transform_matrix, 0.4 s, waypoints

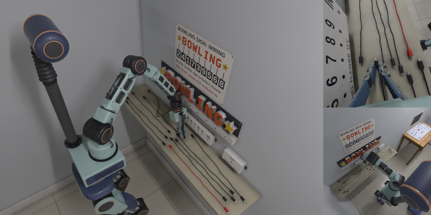R 535 -30 23, 2 -36 -93, -100 -7 0, 11. Base. Camera -145 -784 1205, 41 60 -68, 83 -56 1
matrix: 0.065 -0.998 0.025 0.535 -0.931 -0.070 -0.359 -0.030 0.360 0.000 -0.933 0.023; gripper: 0.011
base: 0.000 0.000 0.000

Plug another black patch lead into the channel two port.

matrix: 0.173 -0.983 0.067 0.533 -0.917 -0.186 -0.354 -0.022 0.360 0.000 -0.933 0.049; gripper: 0.000
